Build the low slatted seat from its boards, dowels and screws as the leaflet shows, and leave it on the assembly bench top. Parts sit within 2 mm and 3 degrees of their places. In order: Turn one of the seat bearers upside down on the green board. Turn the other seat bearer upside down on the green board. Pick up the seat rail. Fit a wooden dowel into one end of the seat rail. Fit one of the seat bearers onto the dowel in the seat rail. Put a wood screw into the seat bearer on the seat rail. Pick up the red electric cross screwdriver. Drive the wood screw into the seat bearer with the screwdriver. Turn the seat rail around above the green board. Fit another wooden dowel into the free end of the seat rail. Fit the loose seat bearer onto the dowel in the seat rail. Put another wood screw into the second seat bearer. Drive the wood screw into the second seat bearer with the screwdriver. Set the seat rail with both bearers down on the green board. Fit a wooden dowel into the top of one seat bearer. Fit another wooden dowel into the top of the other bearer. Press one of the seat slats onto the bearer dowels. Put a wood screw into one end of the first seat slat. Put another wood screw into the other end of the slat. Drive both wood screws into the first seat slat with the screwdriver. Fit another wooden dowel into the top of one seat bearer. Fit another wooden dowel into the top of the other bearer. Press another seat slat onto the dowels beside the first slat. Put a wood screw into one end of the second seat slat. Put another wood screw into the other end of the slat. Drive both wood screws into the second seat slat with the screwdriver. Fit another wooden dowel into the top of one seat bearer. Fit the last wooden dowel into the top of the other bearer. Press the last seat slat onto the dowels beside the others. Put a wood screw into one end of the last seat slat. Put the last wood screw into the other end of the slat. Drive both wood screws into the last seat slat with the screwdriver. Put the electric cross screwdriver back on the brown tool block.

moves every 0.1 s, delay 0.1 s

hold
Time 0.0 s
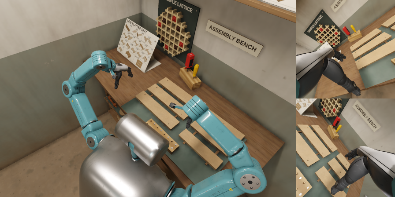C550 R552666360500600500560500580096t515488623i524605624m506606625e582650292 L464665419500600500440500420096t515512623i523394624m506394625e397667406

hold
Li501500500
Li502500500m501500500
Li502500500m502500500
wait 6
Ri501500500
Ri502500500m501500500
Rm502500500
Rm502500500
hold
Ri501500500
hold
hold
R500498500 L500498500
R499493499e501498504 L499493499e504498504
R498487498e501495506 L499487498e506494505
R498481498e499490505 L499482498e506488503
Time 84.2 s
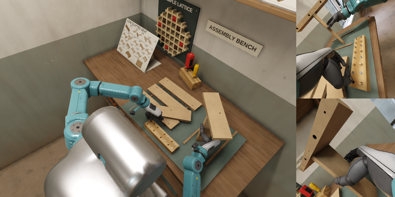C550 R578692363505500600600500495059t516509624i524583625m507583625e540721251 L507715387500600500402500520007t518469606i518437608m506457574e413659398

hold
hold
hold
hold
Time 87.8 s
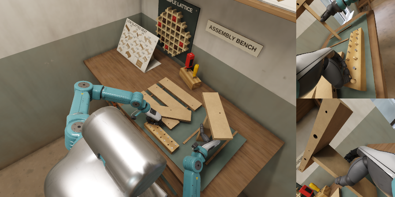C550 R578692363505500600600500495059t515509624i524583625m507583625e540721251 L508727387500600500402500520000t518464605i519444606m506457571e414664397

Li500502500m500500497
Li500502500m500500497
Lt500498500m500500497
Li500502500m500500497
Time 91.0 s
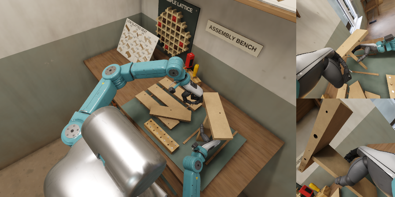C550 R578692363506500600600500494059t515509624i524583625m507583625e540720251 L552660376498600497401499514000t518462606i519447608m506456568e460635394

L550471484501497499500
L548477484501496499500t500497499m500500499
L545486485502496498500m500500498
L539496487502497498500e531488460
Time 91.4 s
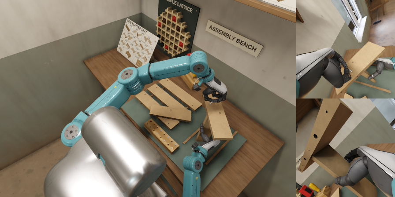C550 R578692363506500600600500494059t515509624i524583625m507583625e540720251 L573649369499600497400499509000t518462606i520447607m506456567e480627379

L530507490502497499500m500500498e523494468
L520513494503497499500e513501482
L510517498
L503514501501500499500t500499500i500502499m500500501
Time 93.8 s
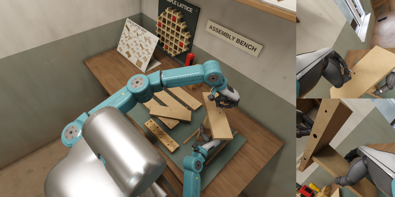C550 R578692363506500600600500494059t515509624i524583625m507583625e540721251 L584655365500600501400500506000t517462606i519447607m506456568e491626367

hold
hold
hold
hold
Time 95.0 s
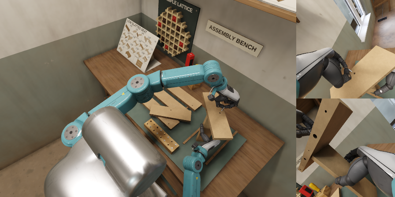C550 R578692363506500600600500494059t515509624i524583625m507583625e540721251 L584655365500600501400500506000t517462606i519447607m506456568e491626367

L499508502499500493500
L498510502499500492500
L497508501499500494500
L499505500499500496500
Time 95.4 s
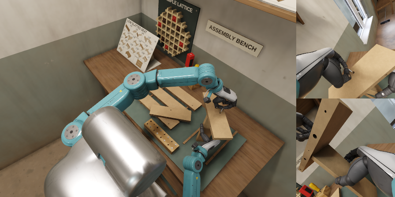C550 R578692363506500600600500494059t515509624i524583625m507583625e540721251 L584658366509600500401509505000t517462606i519447607m506456568e487628374

hold
L500501500500500500500
L500500500
hold
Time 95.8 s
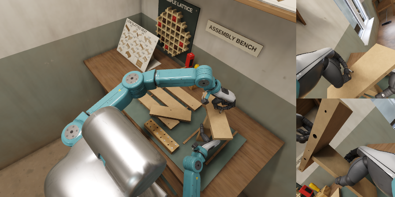C550 R578692363506500600600500494059t515509624i524583625m507583625e540721251 L583658366511599499401511505000t517462606i519447607m506456568e485630376

hold
Lt501498499i500501500
hold
hold
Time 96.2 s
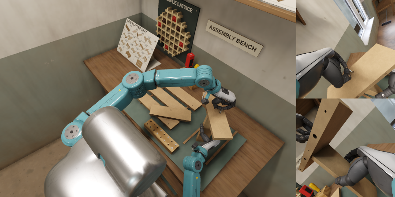C550 R578692363506500600600500494059t515509624i524583625m507583625e540721251 L583658366511599499401511505000t518462606i519447607m506456568e485629376

hold
hold
L500501500
L501502500
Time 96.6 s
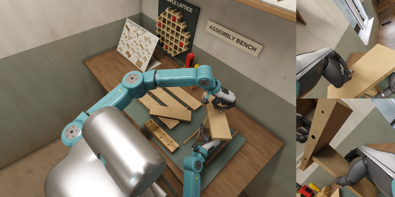C550 R578692363506500600600500494059t515509624i524583625m507583625e540721251 L583658366511599499401511505000t518462606i519447608m506456568e485629376

L501504500
L500505500
L500506500
L500506500
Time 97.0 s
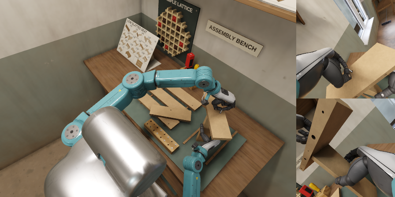C550 R578692363506500600600500494059t515509624i524583625m507583625e540721251 L583660366511599499401511505000t518462606i519447608m506456568e485630377

L500505500
L500504500
L500505500
L500505500
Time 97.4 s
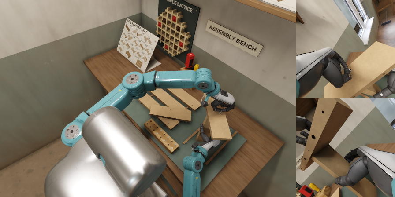C550 R578692363506500600600500494059t515509624i524583625m507583625e540721251 L583662366511599499401511505000t518462606i519447608m506456568e484631377

hold
hold
hold
Lt500499500
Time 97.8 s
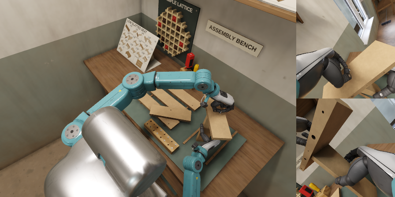C550 R578692363506500600600500494059t515509624i524583625m507583625e540721251 L583663366511599499401511505000t518462606i519447608m506456568e484632377

Lt499500500i500501500
Lt500501500i500499500
Lt500502500i500498500
Lt501503500i500497500
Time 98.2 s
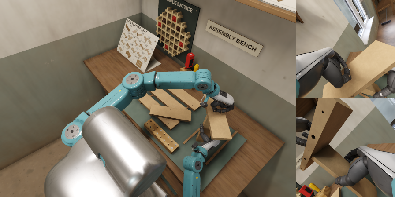C550 R578692363506500600600500494059t515509624i524583625m507583625e540721251 L583663366511599499401511505000t518463607i519446608m506456568e484632377

Lt500503500i499497500
Lt500506501i499492500m500500502
Lt500504500
Lm500499503
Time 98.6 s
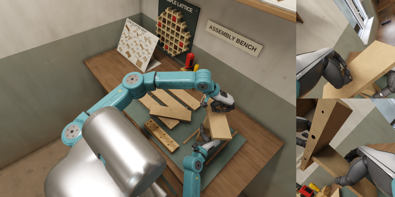C550 R578692363506500600600500494059t515509624i524583625m507583625e540721251 L583663366511599499401511505005t518468607i518440608m506456569e484632377

Lm500500502
Lm500501504
hold
L500497500m500500502
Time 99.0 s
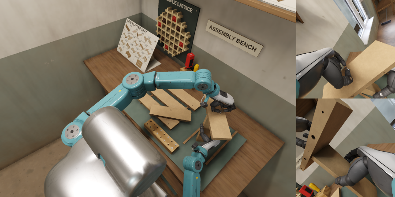C550 R578692363506500600600500494059t515509624i524583625m507583625e540721251 L583663366511599499401511505007t518469606i518437608m506457573e484632377

L500493500m500500501
L500487500
L500481500
L500477500
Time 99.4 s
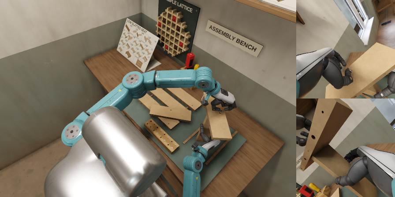C550 R578692363506500600600500494059t515509624i524583625m507583625e540721251 L583659366511599499401511505007t518469606i518437608m506457574e484631377

L500477500
L501482500
L500491500
L500498500
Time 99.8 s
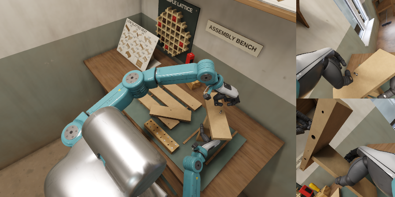C550 R578692363506500600600500494059t515509624i524583625m507583625e540721251 L583651366511599499401511505007t518469606i518437608m506457574e486627374

hold
hold
hold
hold
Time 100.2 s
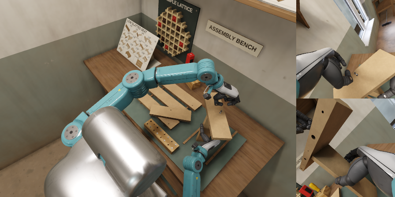C550 R578692363506500600600500494059t515509624i524583625m507583625e540721251 L583651366511599499401511505007t518469606i518437608m506457574e486626374

hold
Lt500501502i499498503m500500502
Lt500510511i498488513m499498515
Lt499524517i501472517m498481538
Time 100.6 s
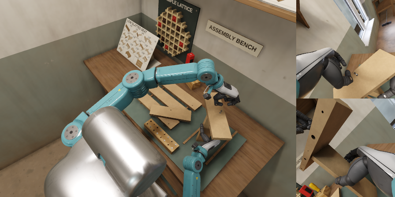C550 R578692363506500600600500494059t515509624i524583625m507583625e540721251 L583651366511599499401511505009t518470608i517435611m506457576e486626374

Lt501533514i506464511m499452546
Lt499532505i506474503m499442532
Lt497519499i505487498m502457511
Lt497509498m502480500
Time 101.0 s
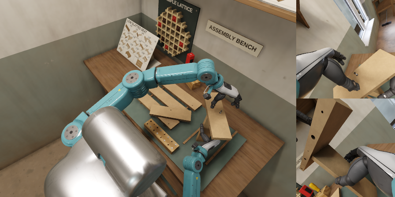C550 R578692363506500600600500494059t515509624i524583625m507583625e540721251 L583651366511599499401511505091t517507624i522396625m504406626e486626374

hold
hold
Lm500499500
hold
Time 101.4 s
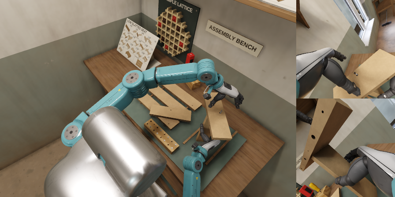C550 R578692363505500600600500495059t515509624i524583625m507583625e540721251 L583651366511599499401511505096t515512623i523397625m506394625e486626374

hold
hold
hold
hold
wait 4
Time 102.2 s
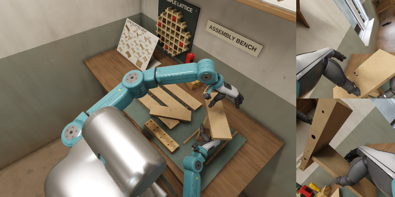C550 R578692363505500600600500495059t515509624i524583625m507583625e540721251 L583651366511599499401511505096t515513623i523397625m506394625e486626374

hold
hold
hold
hold
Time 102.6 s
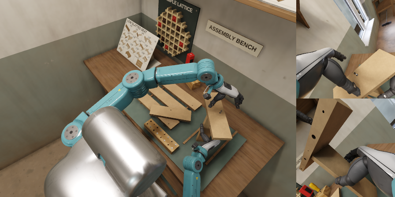C550 R578692363505500600600500495059t515509624i524583625m507583625e540721251 L583651366511599499401511505096t515513623i523397625m506394625e486626374

hold
hold
hold
hold
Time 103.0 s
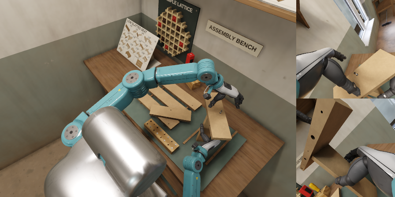C550 R578692363506500600600500494059t515509624i524583625m507583625e540721251 L583651366511599499401511505096t515513623i523396625m506394625e486626374

hold
hold
hold
hold
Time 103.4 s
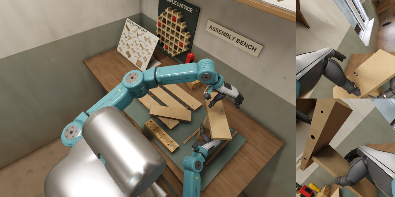C550 R578692363506500600600500494059t515509624i524583625m507583625e540721251 L583651366511599499401511505096t515513623i523396625m506394625e486626374

hold
hold
hold
hold
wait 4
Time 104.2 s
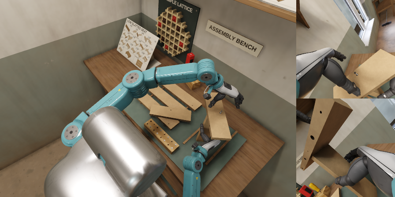C550 R578692363506500600600500494059t515509624i524583625m507583625e540721251 L583651366511599499401511505096t515513623i523396625m506394625e486626374

hold
hold
hold
hold
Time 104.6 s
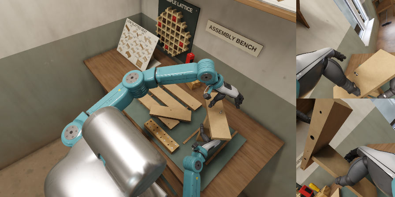C550 R578692363506500600600500494059t515509624i524583625m507583625e540721251 L583651366511599499401511505096t515513623i523396625m506394625e486626374

hold
hold
hold
hold
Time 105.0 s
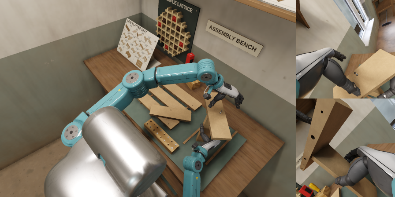C550 R578692363506500600600500494059t515509624i524583625m507583625e540721251 L583651366511599499401511505096t515513623i523396625m506394625e486626374

hold
hold
hold
hold
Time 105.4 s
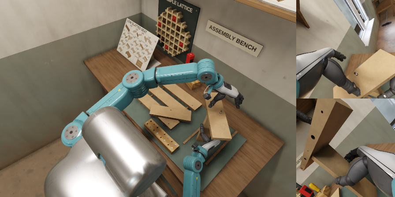C550 R578692363506500600600500494059t515509624i524583625m507583625e540721251 L583651366511599499401511505096t515513623i523396625m506394625e486626374

hold
hold
hold
hold
